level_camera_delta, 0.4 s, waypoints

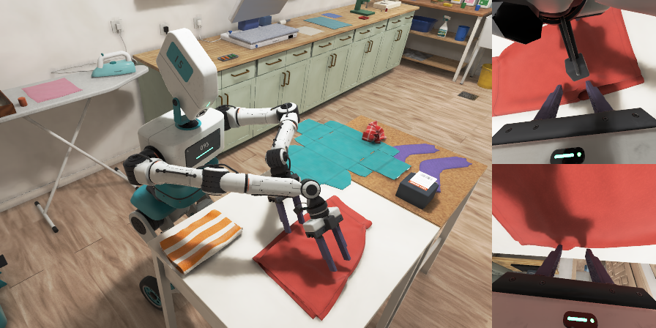R 331 896 709, 41 77 -49, 78 -2 62, 59. L 204 896 869, 31 88 -36, -78 2 -63, 59. Base. Camera 1099, 2 59 81, 100 -3 0

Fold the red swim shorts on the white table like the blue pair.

R504522502498496503500 L498522499499496502500 B500500500
